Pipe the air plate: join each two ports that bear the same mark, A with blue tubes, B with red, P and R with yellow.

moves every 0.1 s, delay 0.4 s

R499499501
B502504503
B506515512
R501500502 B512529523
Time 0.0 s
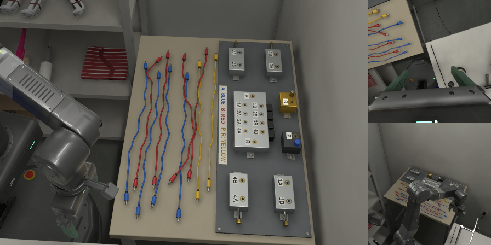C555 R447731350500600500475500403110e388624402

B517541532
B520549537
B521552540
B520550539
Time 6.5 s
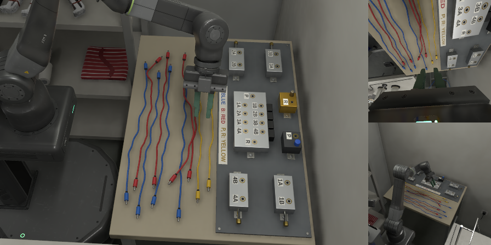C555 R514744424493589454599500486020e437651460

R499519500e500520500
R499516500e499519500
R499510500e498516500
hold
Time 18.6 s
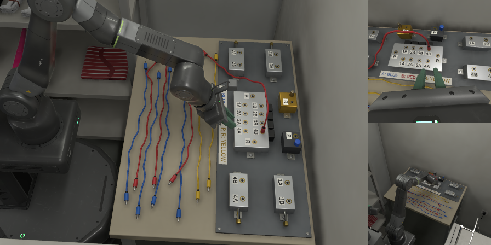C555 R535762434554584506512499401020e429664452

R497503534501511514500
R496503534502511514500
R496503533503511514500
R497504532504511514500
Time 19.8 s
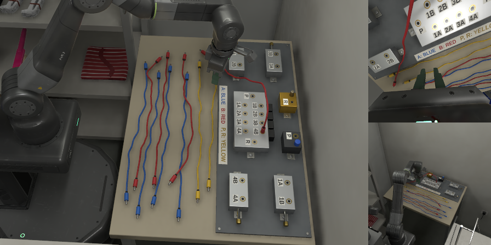C555 R527767478490599503462500408020e444674471

R497504532509511512500
R497504532509511511500
R497503531510511511500
R497505531510511511500
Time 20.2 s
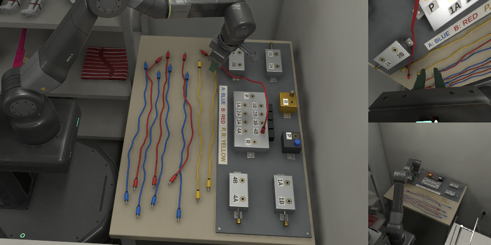C555 R525768492473595517447500416020e452682475

R499510530510510510500
R500515528510509508500
R502516517506506505500
R503514505
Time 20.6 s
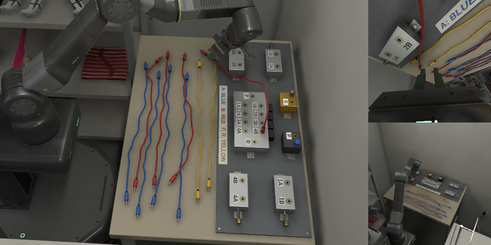C555 R524770506461585535433500426020e458688477

R502508500501501500500
hold
hold
hold
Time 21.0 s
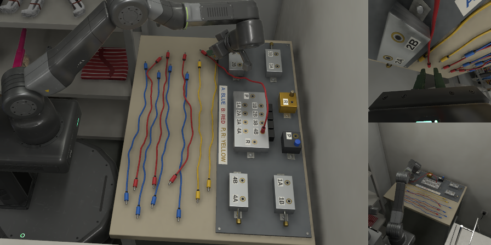C555 R525777516457577547425499433020e464695479

hold
R490504507500502500500
R482509515500504500500
R483512516
R488513511
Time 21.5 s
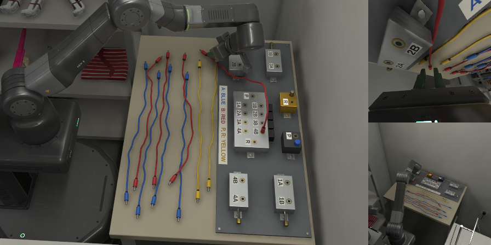C555 R525778516457576548425500434020e465696479

R493512506
R496509502
R498504500
hold
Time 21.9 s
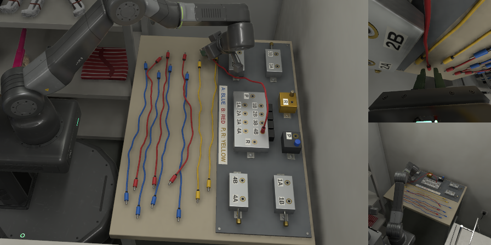C555 R519783522459576550423500437020e462693481

R500501500500500500480
hold
hold
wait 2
R498501499
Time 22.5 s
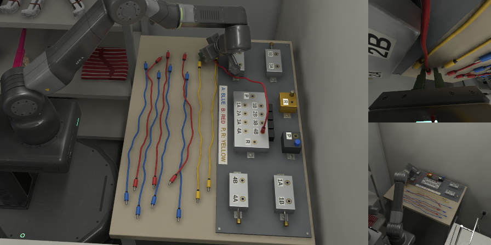C555 R518786523459576550423500436020e462694482

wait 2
R498493499
R498483498498499499500
R499468495495496495500
R500459488492494492500
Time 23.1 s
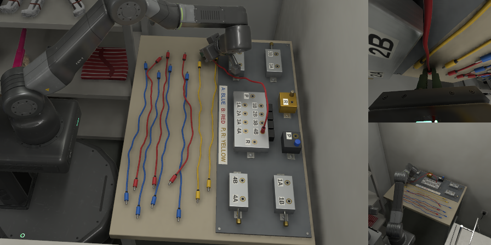C555 R519786523459576550423500437010e462694482

R501463473489492490500
R502473459488491489500
R502484451489491488500
R502492447489491488500
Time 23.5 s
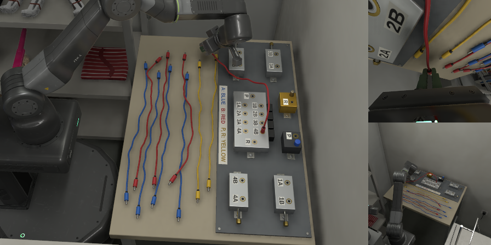C555 R518777522461581544425500434010e459690482

R502496446489491488500
R503496446489491487500
R503496446489491486500
R502496446490491486500
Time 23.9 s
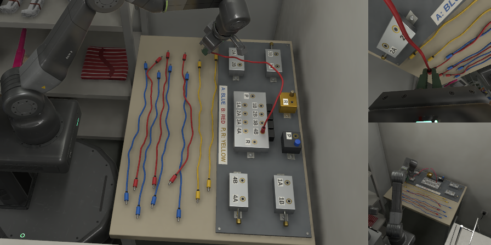C555 R520766504472593525435501424010e450681479

R502496446491491486500
R502497446491491485500
R502497446492491485500
R503496446492491485500
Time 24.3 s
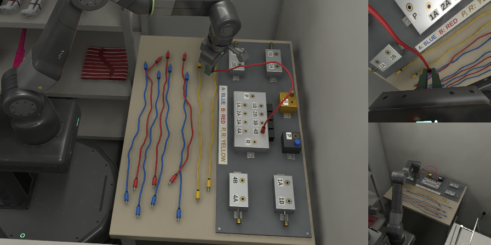C555 R521765480489599507446500416010e443673472

R503496446493491484500
R502496446494492484500
R502496446494492484500
R503496447494491484500
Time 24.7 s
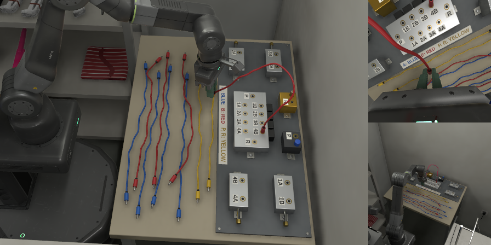C555 R523763456511599495458500409010e434667465

R502496447495491484500
R502496447496492484500
R503496447496492483500
R506497447496491483500
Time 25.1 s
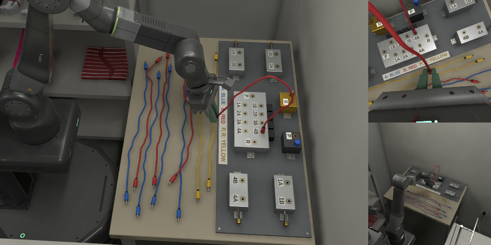C555 R524762432535593489471500404010e426662457

R513499451497492484500
R522502458498493486500
R530512475498494488500
R532521491499495491500
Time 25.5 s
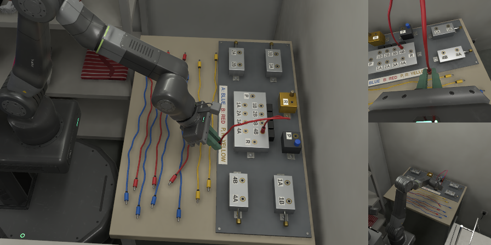C555 R526761409559580491484500401010e422661448

R523521500500497495500
R512515502500499498500
R504507502
hold
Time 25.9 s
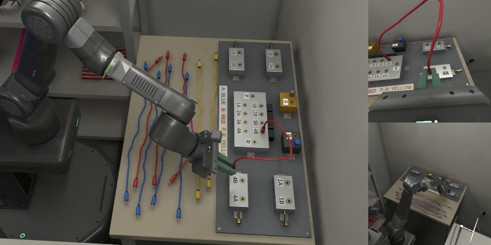C555 R537764393574567495494500400010e430666437

hold
hold
hold
hold
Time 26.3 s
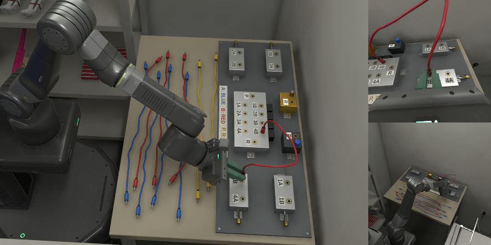C555 R543770393576564496495500400010e437671433

hold
hold
R499499502
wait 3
R500502501499500500500
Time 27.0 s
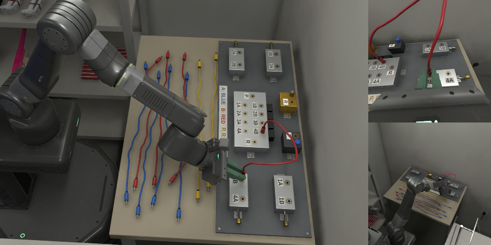C555 R543770394576564496495500400010e437671433

R500505502
R499506501499500500500
R499505500
R499505500
R499506501
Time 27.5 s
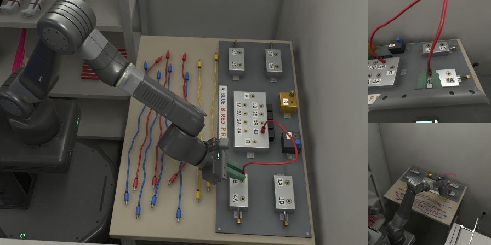C555 R543771394576564496495500400010e437671434

hold
hold
hold
R499507501500500501500
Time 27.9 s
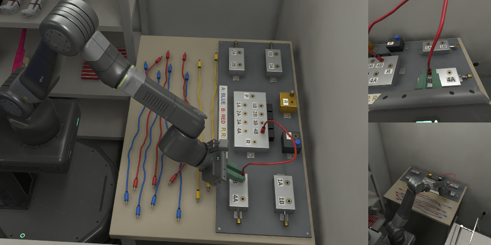C555 R543773394576564495495499400010e438672433

R499513500500500503500
R498516500
R498519501501500504500
R498522501501500505500
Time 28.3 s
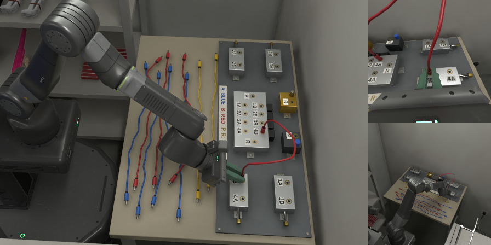C555 R542774394576564495495499400010e439672433

R498524501
R497520501501500505500
hold
hold
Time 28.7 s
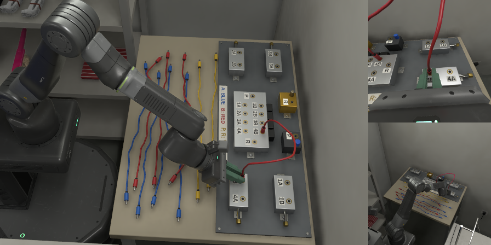C555 R543775394576564495495498400010e440673433

hold
R497509501500500503500
R498500501500500501500
R498498501
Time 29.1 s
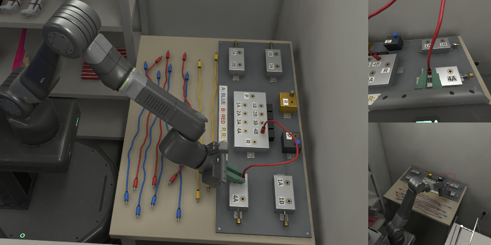C555 R543776394576564495495498400010e440674432

hold
hold
R498499500
R498501500500500499510
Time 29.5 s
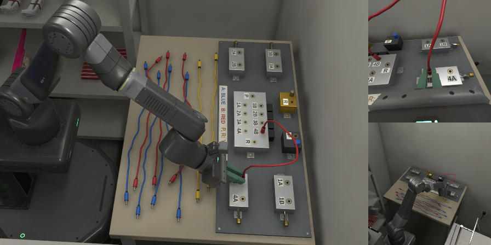C555 R543776394576564495495498400010e439673433

hold
hold
hold
R498498501
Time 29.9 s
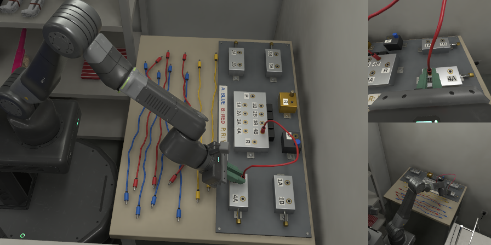C555 R543776394576565495495498400010e440673433

R495492501500500501500
R490485502500501502500
R482478503500503507500
R475473503501505512500
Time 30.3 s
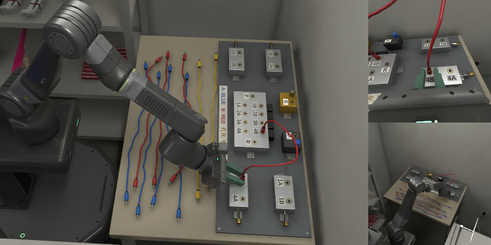C555 R543776394576564495495499400020e440673432

R471475502502508515500
R471481504502510516500
R476489512503510516500
R483494520503511516500
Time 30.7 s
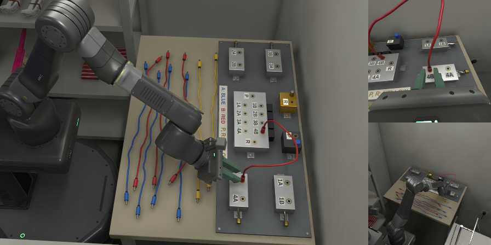C555 R538770394573568494493498400020e435669436

R489498525503512515500
R493499529504511514500
R496501531505511514500
R498502531506512514500
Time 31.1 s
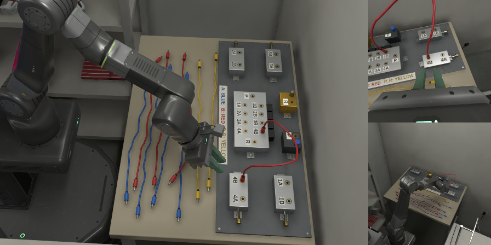C555 R527762397554584489480499402020e426664442

R499503532507512514500
R500502533507512513500
R500503534508512512500
R499503534508513511500
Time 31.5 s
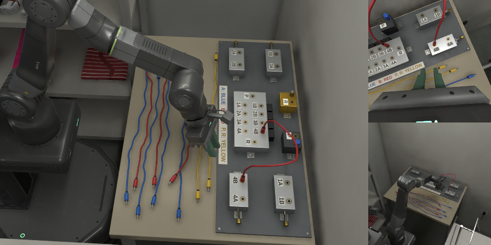C555 R523762409531594486464498407020e429664448

R499503534508513511500
R499503536509513510500
R499503536509513509500
R499502537510513509500
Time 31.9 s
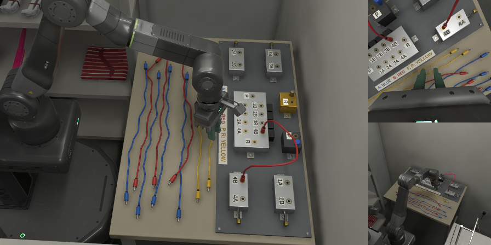C555 R523763424510599493447499415020e436668452

R500502538510514508500
R500503538510514508500
R499503539510514507500
R499504539510515506500
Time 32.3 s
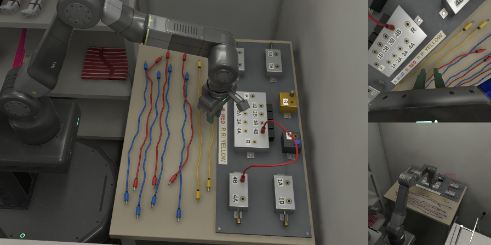C555 R523765439493600505431499428020e443672455

R499503541510515505500
R500503541511515504500
R500503541511516504500
R499503542510516503500
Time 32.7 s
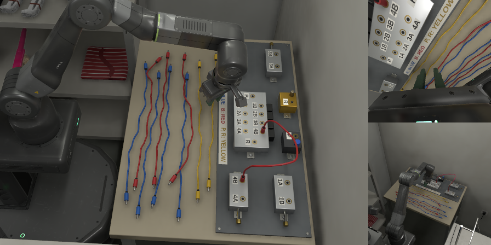C555 R523766456484596522417499444020e447675458

R499503543510516502500
R500503543510516502500
R500504543509516501500
R501505543509516500500
